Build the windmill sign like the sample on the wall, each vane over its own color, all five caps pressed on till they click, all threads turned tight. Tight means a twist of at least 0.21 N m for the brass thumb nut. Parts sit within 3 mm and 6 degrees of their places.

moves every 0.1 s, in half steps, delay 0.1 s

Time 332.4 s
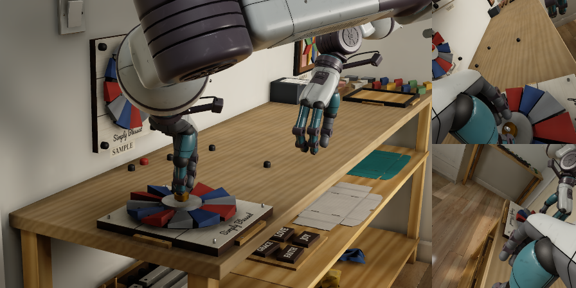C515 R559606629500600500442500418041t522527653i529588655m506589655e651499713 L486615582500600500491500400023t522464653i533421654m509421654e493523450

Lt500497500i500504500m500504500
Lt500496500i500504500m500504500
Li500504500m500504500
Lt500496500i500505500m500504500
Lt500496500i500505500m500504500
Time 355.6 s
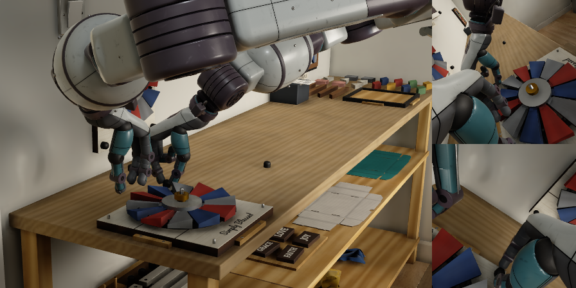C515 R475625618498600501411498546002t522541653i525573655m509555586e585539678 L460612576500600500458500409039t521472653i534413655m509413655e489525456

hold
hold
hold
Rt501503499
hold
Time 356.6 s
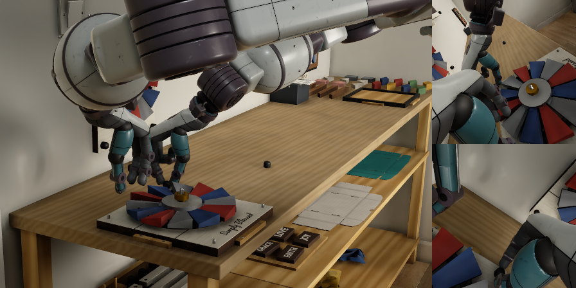C515 R475625618498600501411498546003t522541653i524573655m509555586e585538678 L460612576500600500458500409039t521472653i534413655m509413655e489524456

Rt500499500i500501500
Rt500498500i500501500
Rt500496500i499503500
Rt500495500i499505500
Rt500497500m500500501
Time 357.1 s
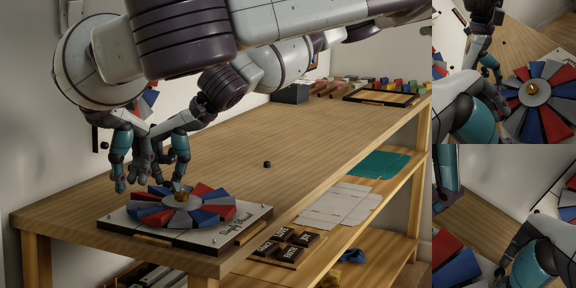C515 R475626618498600501411498546008t521537653i524576655m509555586e585538678 L460612576500600500458500409039t521472653i534413655m509413655e489524456

Ri500503500m500500503
Ri500502500
R500492500502500501500m500500503
R501484498m500500503
R500484500
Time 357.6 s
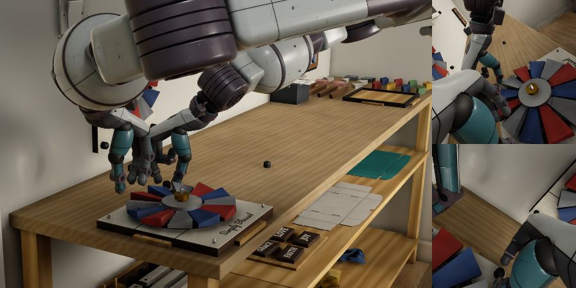C515 R475625618497600501411497546012t521535653i524581655m509555589e585538678 L460612576500600500458500409039t521472653i534413655m509413655e489524456

Rm500500502
Rm500500502
hold
R500500500t500501500i500499500
Rt500504500i500495500
Rt500504500
Rt500504500i500495500
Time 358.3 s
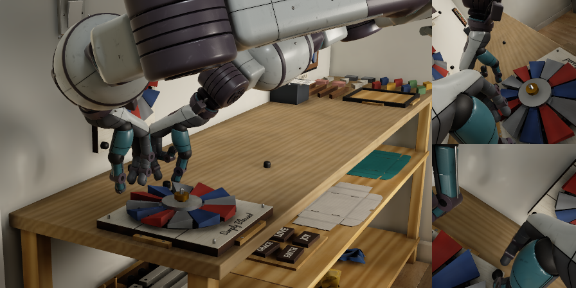C515 R475623618497600502411497546010t521537653i524579655m509554593e585537679 L460612576500600500458500409039t521472653i534413655m509413655e489524456

Rt500504500i501495500
Ri501495500
Rt500504500i501495500
Rt500504500i500495500
Rt500504500i500495500
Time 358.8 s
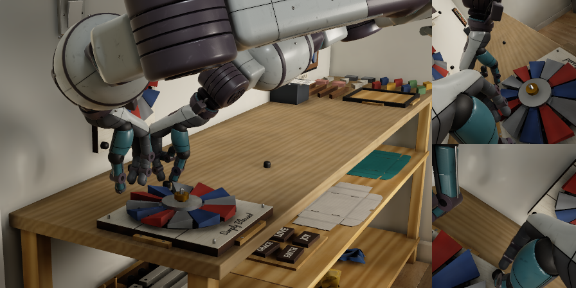C515 R475623618497600502411497546000t522542653i525571655m509554593e585537679 L460612576500600500458500409039t521472653i534413655m509413655e489524456

Rt500504500i501495500
Rt500504500
Rt499504500
R500502500t500504500
R500510500t500505498i500492497
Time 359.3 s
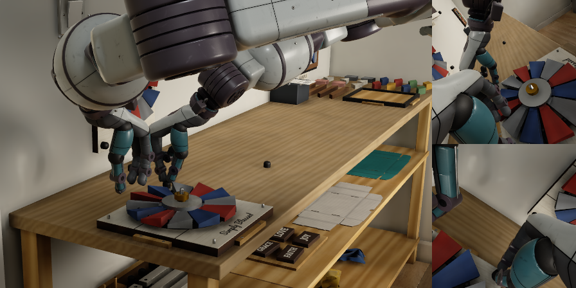C515 R475623618497600502411497546000t522548653i525567656m509554593e585537679 L460612576500600500458500409039t521472653i534413655m509413655e489524456

R500520500t502517494i503480493m500500497
R500528500t503527488i505470487m500499496
R501536498500500500500t504530487i506468485e499516494
R501542498t502522492i503479491m500500496e498516493
R503548500t503519494i503483493m500500496
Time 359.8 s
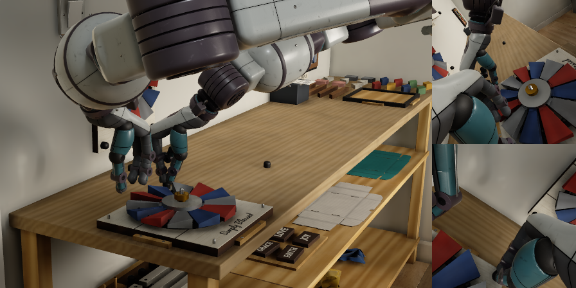C515 R474624618496600502411496546000t521549653i526563655m509554589e585538678 L460612575500600500458500409039t521472653i534413655m509413655e489524456

R503548500t503523491i503478490m500500496
Rt504531487i504469485m500500496
hold
Rm500500496
Rt504519493i503481492m500501497
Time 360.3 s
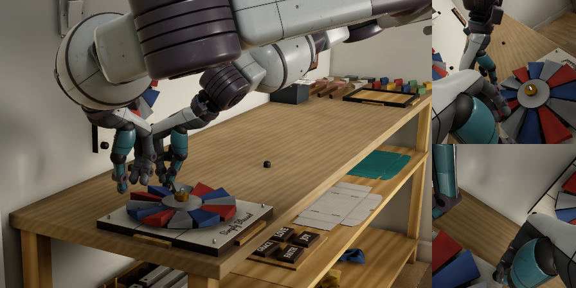C515 R474624618495600501411495546000t520550653i526563655m509554583e584538678 L461612575500600500458500409039t521472653i534413655m509413655e489525456

Rt504516495i503484494m500501499 Lt500504501i499493501m499505497
Rt505521492i504479491m500501501 Lt500517503i496480503m498520484
Rt505524491i504476490 Lt500527502i493468501m498529464
Rt505523491i504477490 Lt500535498i490468497m500524453
Rt505522492i504478491 Lt500526496i493478495m501511463
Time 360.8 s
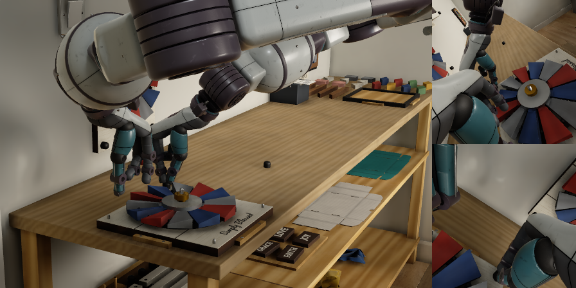C515 R474624617495600502411495546000t519550653i525564655m509555581e584538678 L461612575500600500458500409055t521488656i530392658m507434636e489525456

Rt503515495i502486494m500500501 Li495490497m501503477
Rt504520492i504480491 Lm501502489
Rt505524490i505477489 Lm500501494
Rt506529486i507471485m500500498
R502544501i507470486
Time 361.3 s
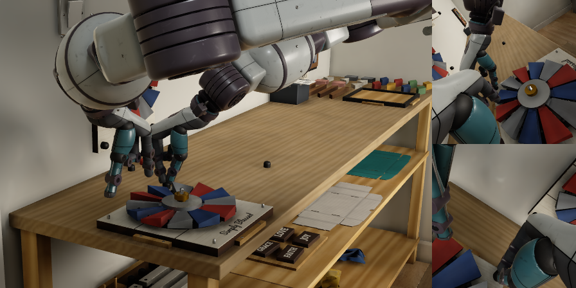C515 R474624617495600502411495546000t519550652i525564655m509555582e584538678 L460612575500600500458500409085t521514652i522371653m508446594e489525456

R502530501t506529487m500500497
R503510502i506471486
R503480510500504497500t505518493i504482492m500500502e504482511
R506452525498508499500t503497499i500505500m500499508e511468519
R508450565495520504500t501483502i496514500m500499511e527474531
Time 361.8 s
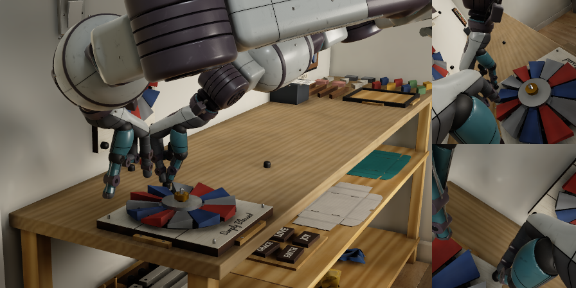C515 R474623618497600501412496547000t520552652i528563655m509555580e585538679 L460612576500600500458500409085t521514652i522371653m508446593e489525456

R513478601494532505500t500482502i492517501m500499510e545492537
R516512626491538505500i495515500m500500506e552514538
R511518630491540505500i498508500e553516533
R512520628492540507500e549518528
R513520624494540508500e544518524
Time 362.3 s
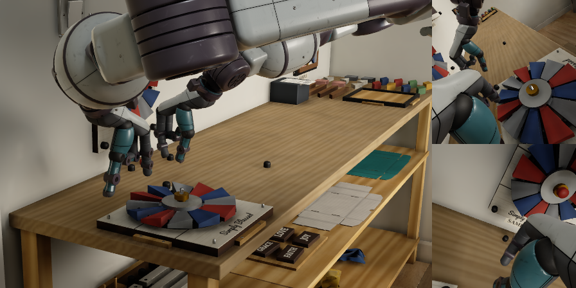C515 R477617642492600497427496568013t521535653i523581655m509554593e595536688 L460611576500600500458500409085t521514652i522371653m508446593e489524456

R513518624494538508500e541516522
R516520623494538508500e538518517
R514520622495538509500e533516513
R514518617498538509500e525514510
R512518595499532507500e518514506
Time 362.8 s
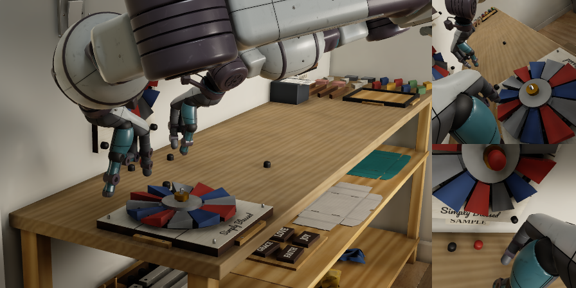C515 R479621674483598495455497589014t521534653i523582655m509554593e605539693 L460611576500600500458500409085t521514652i522371653m508446593e489524456

R507512569499522504500
R503506535500512503500
hold
hold
hold
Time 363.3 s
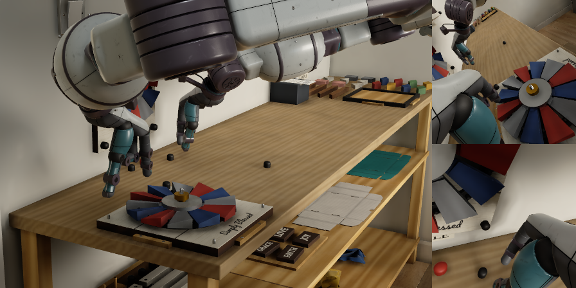C515 R480624689479598497471497596014t521534653i523582655m509554593e608542694 L460612576500600500458500409085t521514652i522371653m508446593e489524456

R500502500
hold
R491504498
R476506494
R466514492
R468524493
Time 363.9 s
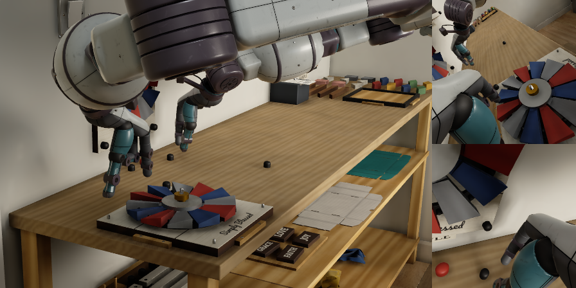C515 R478624689479598497471496596014t521534653i523582655m509554593e606542693 L460612576500600500458500409085t521514652i522371653m508446593e489524456

R478532496
R485532496e482512484
R493524499
R496512499
hold
